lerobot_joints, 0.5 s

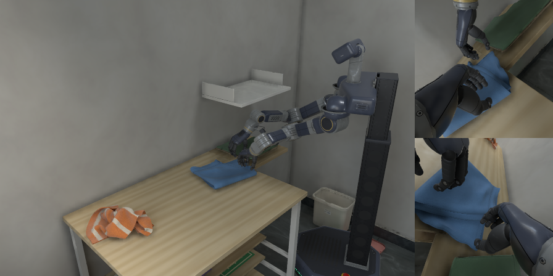R joints -6 63 -59 61 41 -64 4, 577 135 868, 9 -7 -99, 63 77 0, 37, tips 15 20 125, 21 72 126, 4 72 126, -12 73 122, -28 74 109. L joints -30 62 89 104 -20 -109 -100, 473 256 868, 8 -6 -100, -79 61 -10, 28, tips 16 -27 123, 21 -69 125, 4 -71 124, -12 -74 122, -28 -76 110. Torso joints 538. Base. Camera -41 1814 1735, 40 -83 -39, -90 -42 -3
{"right_j1.pos": -6.3, "right_j2.pos": 62.7, "right_j3.pos": -58.7, "right_j4.pos": 60.7, "right_j5.pos": 41.3, "right_j6.pos": -63.7, "right_j7.pos": 4.1, "right_grip.pos": 39, "right_thumb_x.pos": 15.2, "right_thumb_y.pos": 19.8, "right_thumb_z.pos": 124.7, "right_index_x.pos": 20.9, "right_index_y.pos": 72.3, "right_index_z.pos": 125.7, "right_middle_x.pos": 4.3, "right_middle_y.pos": 71.9, "right_middle_z.pos": 125.7, "right_ring_x.pos": -12.3, "right_ring_y.pos": 72.8, "right_ring_z.pos": 121.7, "right_little_x.pos": -27.9, "right_little_y.pos": 74.4, "right_little_z.pos": 109.2, "left_j1.pos": -29.7, "left_j2.pos": 61.9, "left_j3.pos": 88.9, "left_j4.pos": 104.0, "left_j5.pos": -20.5, "left_j6.pos": -108.9, "left_j7.pos": -99.8, "left_grip.pos": 29, "left_thumb_x.pos": 15.6, "left_thumb_y.pos": -27.2, "left_thumb_z.pos": 123.0, "left_index_x.pos": 21.0, "left_index_y.pos": -69.4, "left_index_z.pos": 124.7, "left_middle_x.pos": 3.8, "left_middle_y.pos": -71.2, "left_middle_z.pos": 124.5, "left_ring_x.pos": -12.5, "left_ring_y.pos": -74.2, "left_ring_z.pos": 121.9, "left_little_x.pos": -28.1, "left_little_y.pos": -75.9, "left_little_z.pos": 109.5, "t1.pos": 537.9, "forward.pos": 0.0, "left.pos": 0.0, "turn_left.pos": 0.0}

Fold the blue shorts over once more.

{"right_j1.pos": -6.6, "right_j2.pos": 59.8, "right_j3.pos": -58.7, "right_j4.pos": 58.0, "right_j5.pos": 41.4, "right_j6.pos": -59.5, "right_j7.pos": 2.1, "right_grip.pos": 35, "right_thumb_x.pos": 15.2, "right_thumb_y.pos": 22.3, "right_thumb_z.pos": 124.6, "right_index_x.pos": 20.9, "right_index_y.pos": 71.4, "right_index_z.pos": 124.5, "right_middle_x.pos": 4.3, "right_middle_y.pos": 71.9, "right_middle_z.pos": 124.9, "right_ring_x.pos": -12.3, "right_ring_y.pos": 72.0, "right_ring_z.pos": 121.7, "right_little_x.pos": -27.9, "right_little_y.pos": 74.2, "right_little_z.pos": 109.2, "left_j1.pos": -31.1, "left_j2.pos": 59.8, "left_j3.pos": 94.9, "left_j4.pos": 102.9, "left_j5.pos": -16.3, "left_j6.pos": -103.7, "left_j7.pos": -101.2, "left_grip.pos": 40, "left_thumb_x.pos": 14.6, "left_thumb_y.pos": -20.0, "left_thumb_z.pos": 124.3, "left_index_x.pos": 21.0, "left_index_y.pos": -73.3, "left_index_z.pos": 125.8, "left_middle_x.pos": 3.8, "left_middle_y.pos": -73.4, "left_middle_z.pos": 125.5, "left_ring_x.pos": -12.5, "left_ring_y.pos": -74.7, "left_ring_z.pos": 121.8, "left_little_x.pos": -28.0, "left_little_y.pos": -75.7, "left_little_z.pos": 109.5, "t1.pos": 538.3, "forward.pos": -0.1, "left.pos": 0.0, "turn_left.pos": 0.0}
